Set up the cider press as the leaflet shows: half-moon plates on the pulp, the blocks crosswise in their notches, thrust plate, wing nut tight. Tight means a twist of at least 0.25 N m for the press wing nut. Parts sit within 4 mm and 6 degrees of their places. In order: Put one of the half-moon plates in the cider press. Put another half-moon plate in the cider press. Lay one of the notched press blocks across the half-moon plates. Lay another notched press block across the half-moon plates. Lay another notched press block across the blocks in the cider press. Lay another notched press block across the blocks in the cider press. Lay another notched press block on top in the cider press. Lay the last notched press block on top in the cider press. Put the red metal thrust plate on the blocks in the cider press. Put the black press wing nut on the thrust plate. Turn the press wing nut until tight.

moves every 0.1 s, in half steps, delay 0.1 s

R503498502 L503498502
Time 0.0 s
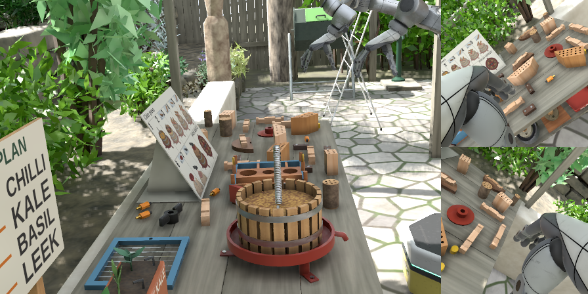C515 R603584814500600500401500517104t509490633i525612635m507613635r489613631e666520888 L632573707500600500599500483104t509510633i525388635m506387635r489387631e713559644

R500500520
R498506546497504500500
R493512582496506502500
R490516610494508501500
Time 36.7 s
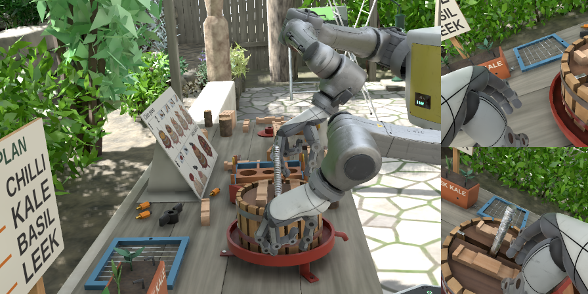C515 R539593539495597477401498516030t515527634i526574635m507573635r489544568e556523633 L524608483501596528600499499039t514477634i526421636m507421636r489457571e632572492

R501494616501518498500t500501500r500500502 L462426594
R496504629501520498500 L457436608
R491510636503522500500r500500501 L454456618
R491512636504524498500 L451474623
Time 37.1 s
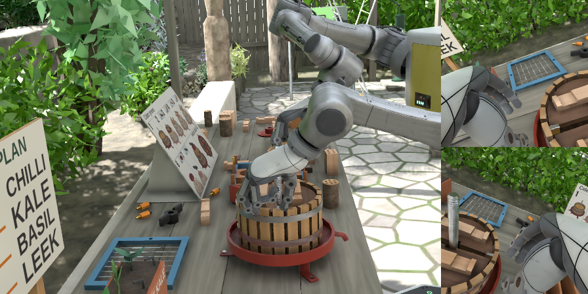C515 R539592563492597477404498528030t515528634i526574635m507574636r489544571e550518650 L516594503501596528600499499039t514477634i526421636m507421636r489457571e625568496

R491512636504524498500 L450486627e444498545
R490512637502522497500 L449496629499500502500e443500550
R491512638502522497500 L449498629e437502558
R491512638504524498500 L449504629e437504565
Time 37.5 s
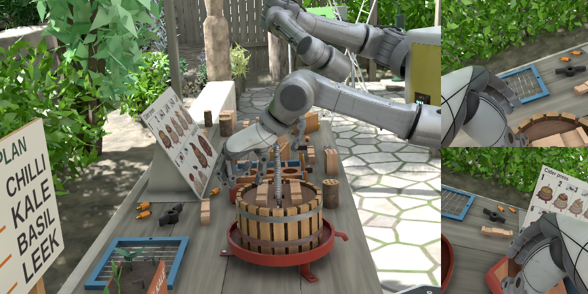C515 R537594590489597479410499543030t515528634i526574635m507574636r489543571e546517671 L506592528501596527600499499039t514477634i526421636m507421636r489457571e614568505

R490510637504524498500 L450514627
R491512636503524500500 L451526626
R493514637503524500500 L452540621
R491512636504524498500 L453550617
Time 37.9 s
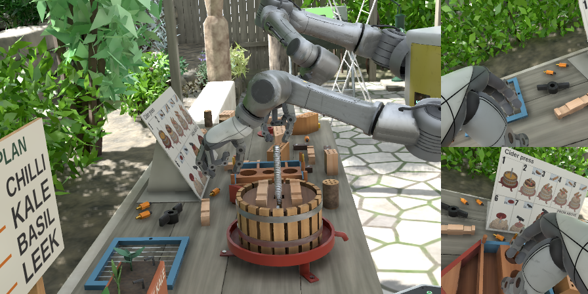C515 R535597618486597482418499557030t515528634i526574635m507574636r489543571e546517692 L495596554501596527600499499040t514477634i526421636m507421636r489457571e602570520

R491510636502524497500 L456556612500498503500
R491512636501524498500 L458558606
R491512636503524500500e537506610 L467550588
R492510634503524500500e547504608 L477536565
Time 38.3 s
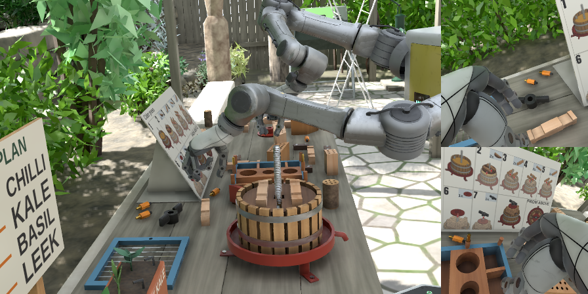C515 R533599646485598484428500569030t515528634i526574635m507574636r489543571e552518716 L485608577501596528600499500040t514477634i526421636m507421636r489457571e594574538

R493510632503524500500 L488520536
R493510632501524498500
R492510631501522498500
R491510633503522500500
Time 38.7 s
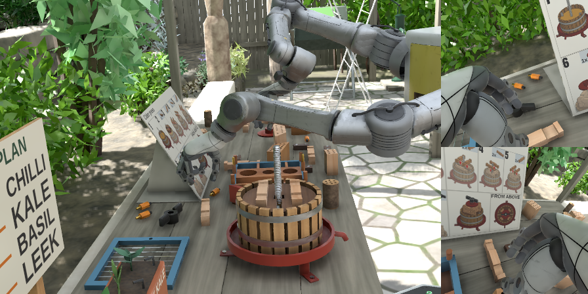C515 R531602673483598487440500580030t515528634i526574635m507574636r489543571e566520740 L482612584500596527600500500040t514477634i526421636m507421636r489457571e592575542

R491510633503524500500
R492510631501524498500
R493510632501524498500
R493508632503522500500
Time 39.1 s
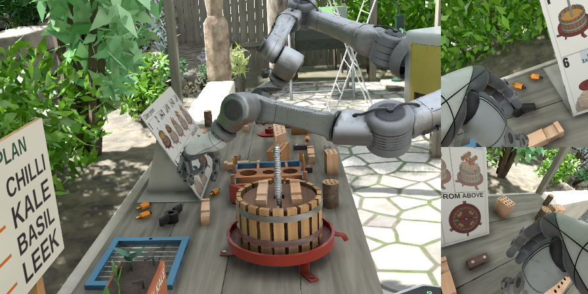C515 R528605701483598490454501589030t515528634i526574635m507574636r489543571e584523757 L482612584500596527600500500040t514477634i526421636m507421636r489457571e592575542

R492508631502522501500
R492510631502524501500
R492510631500524500500
R492508631501522498500
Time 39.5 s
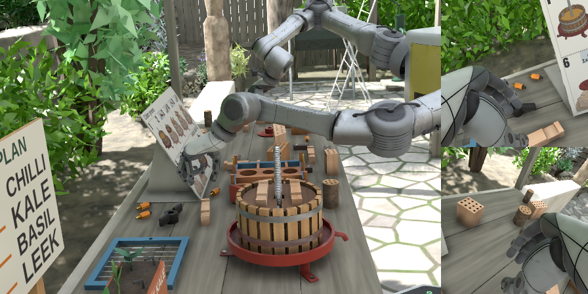C515 R526607728482598494469501595030t515528634i526574635m507574636r489543571e600525766 L482612584500596528600500500040t514477634i526421636m507421636r489457571e592575542

R492508631503522500500 L503498500
R492508631502524501500e532510514
R492508631502524501500
R490508630502522501500
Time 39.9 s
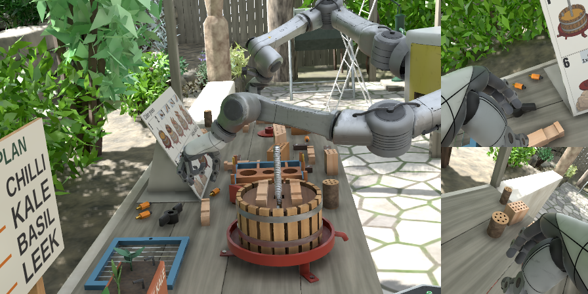C515 R524609756482598496485501599030t515528634i526574635m507574636r489543571e609526769 L482612584500596528600500500040t514477634i526421636m507421636r489457571e592575542

R492510631502522501500
R490508630500522500500
R493508627500522500500
R492508621502522501500
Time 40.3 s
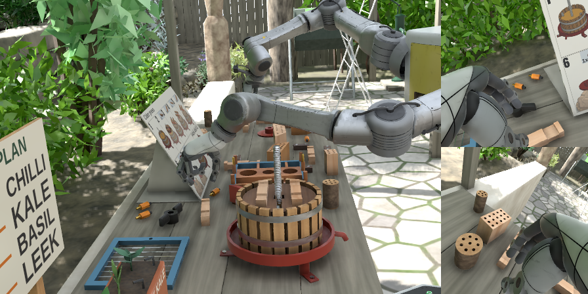C515 R523612780483598498498501600030t515528634i526574635m507574636r489543571e610526770 L482612584500596528600500500040t514477634i526421636m507421636r489457571e592575542

R492506601502518501500
R494504575502514501500
R496502542
hold
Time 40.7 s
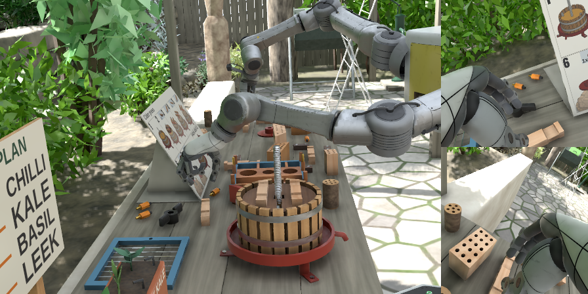C515 R521614802483599500512502599030t515528634i526574635m507574636r489543571e606526768 L482612584500596527600500500040t514477634i526421636m507421636r489457571e592575542

hold
hold
hold
hold
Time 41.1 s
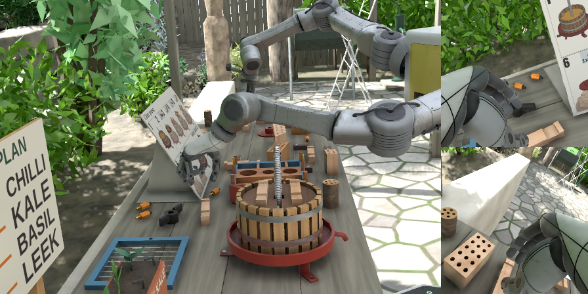C515 R521614804483598501512501599030t515528634i526574635m507574636r489543571e605526768 L482612584500596528600500500040t514477634i526421636m507421636r489457571e592575542

hold
R504498495 L505498496
R505498494
R504498495
hold
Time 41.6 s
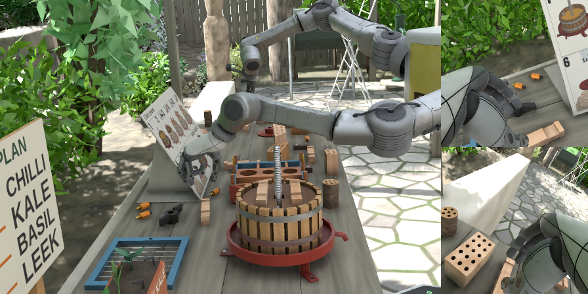C515 R521614803483598501512501599030t515528634i526574635m507574636r489543571e605526768 L483612583500596528600500500040t514477634i526421636m507421636r489457571e592575542

hold
hold
Rt499494501i500509500m500504500r500500501
Rt495473502i501532497m500516500r499502514
Rt492450493i500553487m501546492r497525541
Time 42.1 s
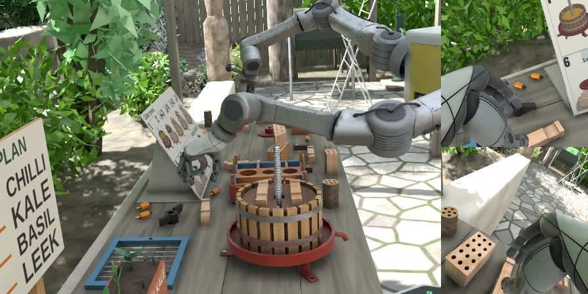C515 R521614803483598501512501599037t514524635i526579635m507576636r489543572e605526768 L483612583500596528600500500040t514477634i526421636m507421636r489457571e592575542

Rt493447484i499554479m500558482r498571545
Rt495460479i498534482m500547478r497594520
Ri499517488m499524485r502571496
Rm500510492
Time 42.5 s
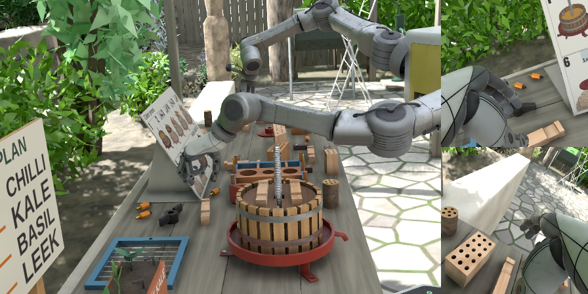C515 R521614803483598501512501599104t507477626i525638616m507637617r486624619e605526768 L483612583500596528600500500040t514477634i526421636m507421636r489457571e592575542

Rt499486489i500503497r502510493
hold
hold
R503522500t500501501i500498502m500498502r500499501 L504516498
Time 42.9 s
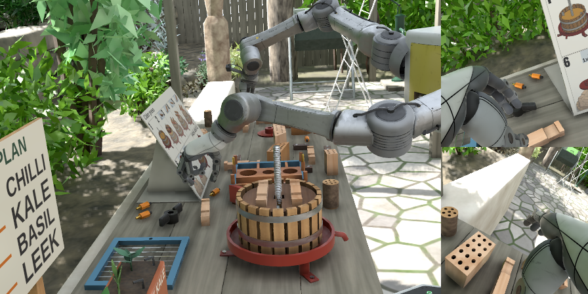C515 R521614803483598501512501599104t506461615i525643612m507643612r488643608e605526768 L483612583500596528600500500040t514477634i526421636m507421636r489457571e592575542

R503550502503502500500t501505503i500494505m500495505r500495505 L504536495
R503576502t501507507i500491508m500492508r500491508 L504558495
R502586501t501510509i500490509m500490509r500490510 L504570495e503528512
R504574501t500504504i500496504m500494504r500496504 L502574497e502526517
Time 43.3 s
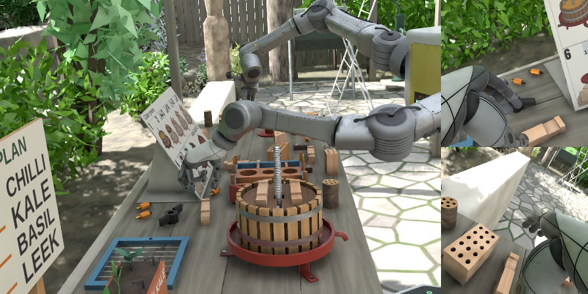C515 R521624804483599502513500599104t506465618i525637617m507638617r488638613e599527766 L483618583500596528600500500040t514477634i526421636m507421636r489457571e593579543

R504550501t500503503i500496504m500494505r500496504 L504566498
R506522499t500503502i500499500m500499500r500496503 L506548499
Rt499511506i500494503m500497501 L506532499
Rt500501500i500498502m500498501 L504516498
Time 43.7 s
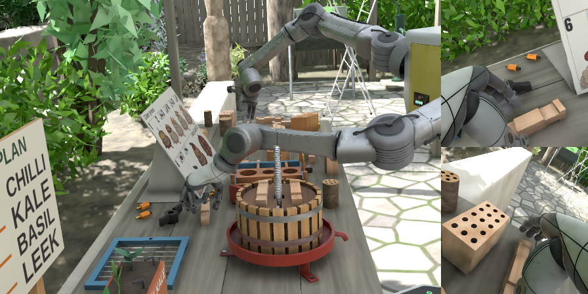C515 R521636804483599503513500599104t507473625i525630622m507630623r488630620e593531764 L483633582500596528600500500040t514477634i526421636m507421636r489457571e594585545

R501496498t499503501i500498501m500498501
Rt500497498i500495504m500495505r500495504
Rt500500499i500499501m500499502r500499501
Rt500497499i500502500m500501500r500501499
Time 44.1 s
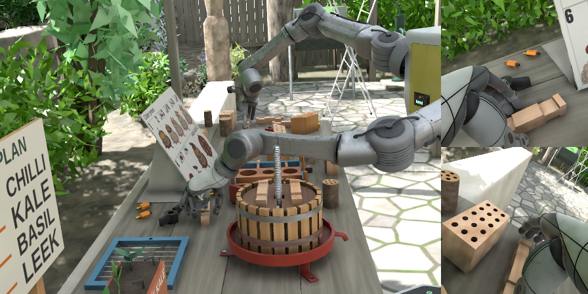C515 R521636804483598503513500599104t507476627i525627625m507627625r488628622e592531764 L483635582500596528600500500040t514477634i526421636m507421636r489457571e594585545

Rt500498499i500503498
hold
R503496500
hold
hold
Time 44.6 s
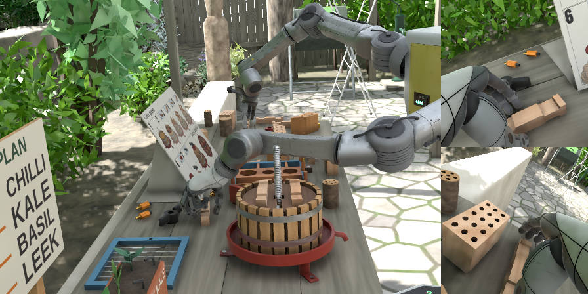C515 R521636804483598503513500599104t507474625i525628624m507628625r488629621e592531764 L483635582500596528600500500040t514477634i526421636m507421636r489457571e594585545

R504496498
hold
Lt501496500i500504500m500504500
Lt501493500i500508500m500508500
Lt502490501i500511500m500510500
Lt502490501i500506500m500506500
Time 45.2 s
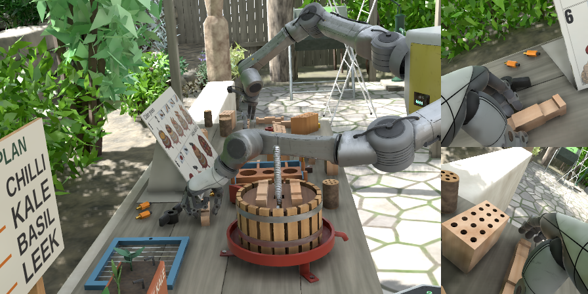C515 R521635804483598503513500599104t507474625i525628624m507628625r488629621e593530764 L483635582500596528600500500026t515471634i526429636m507429636r489457571e594585545

Lt501496500i500506500m500506500
Li500502499m500502499
Lt501487496i499508498m500507497r500500499
Lt503474491i498512496m500511495r500500497
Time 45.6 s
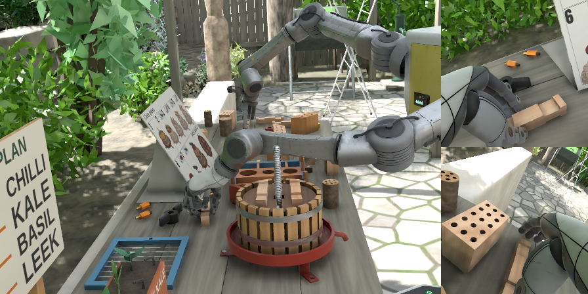C515 R521635804483598503513500599104t507474625i525628624m507628625r488629621e593530764 L483635582500596528600500500019t515468635i526433635m507432635r489457571e594585545

Lt504466486i497516494m499514493
Lt503468486r500500497
Lt503469487m499515493r500500497
Lt503470488m500514494r500500497
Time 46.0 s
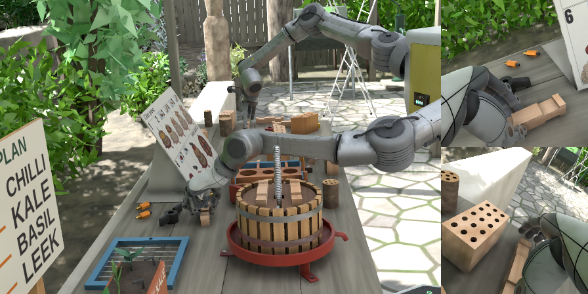C515 R521635804483598503513500599104t507474625i525628624m507628625r488629621e593530764 L483635582500596528600500500016t516465634i525433635m506433635r489457567e594585545

Lt503471488r500500497
Lt503472489i498515495r500499497
Lt502474490i498514495m499513495r500499497
Rt500503502i501495504m500494505r499495505 Lt502475491i498513496m499512495r500499497
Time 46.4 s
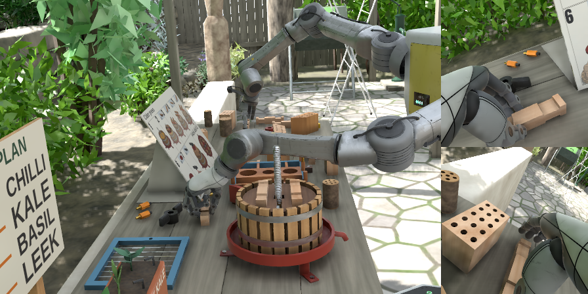C515 R521635804483598503513500599104t507474625i525628624m507628625r488629621e593530764 L483635582500596528600500500016t516465634i526433635m507433635r489456563e594585545

Rt502514506m500491504 Lt502476492r500499498
Ri500495504m500490504r499495505 Lt502477492i498512496m499511495
Rt502512504i500494503m500488503r500496504 Lt502478492m499510496r500498499
Rt501505501i500494503m500490503r500499502 Lt501479493i498511496
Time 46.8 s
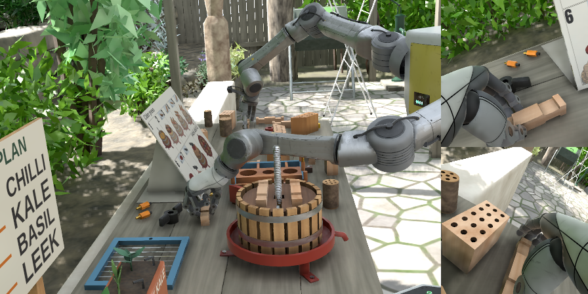C515 R521635804483598503513500599104t508485630i526622629m507619630r487623627e593530764 L483635582500596528600500500016t516465634i526433636m506433635r489454561e594585545

Rt500502500i500494503m500490503 Lt501480493m500510496
Rt500502501i499494503 Lt501479493
Rt500503502i499496502 Lt501478492i498512496
Rt501505502i499497502m500494501 Lt501477492m499511496
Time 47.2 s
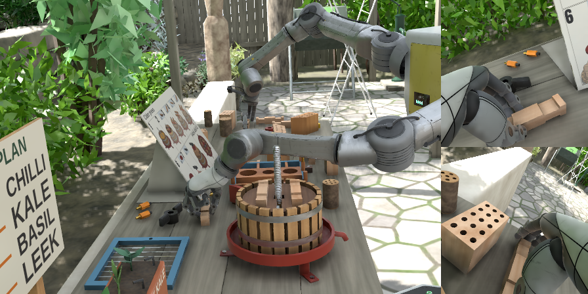C515 R521635804483598503513499599104t508483629i525616632m507616632r487623628e593530764 L483635582500596528600500500016t516466634i526433635m507433635r489453560e594585545

Rt501507502i499495502m500495501 Lt501477492
Ri499494502 Lt501477491
Lt501477492m500511495
Lt501477492
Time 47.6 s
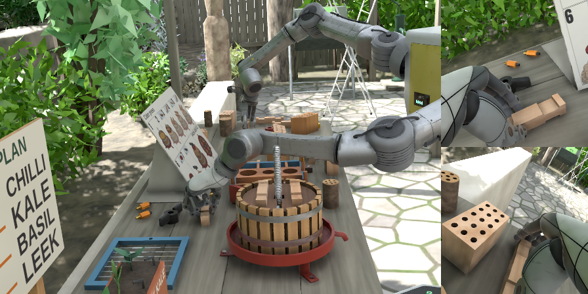C515 R521635804483598503513499599104t508484630i525612634m506617632r487623628e593530764 L483635582500596528600500500016t516466634i525433635m506433635r489453560e594585545

R503486500 L503486500t501477492
R503464500 L503464500t501477491
R504436498 L506436499t501477491
R505414496 L507410498t501476491
